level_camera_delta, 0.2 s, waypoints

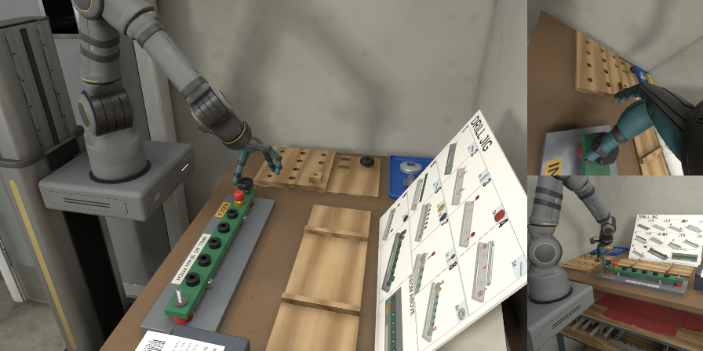R -31 458 846, 0 100 0, 84 0 54, 81, tips 15 -18 100, 20 89 104, 6 89 105. Base. Camera 534, -2 48 88, 100 4 0

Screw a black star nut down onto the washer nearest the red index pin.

R522500507500500500499t498512504i500500500m500500500 B500500500
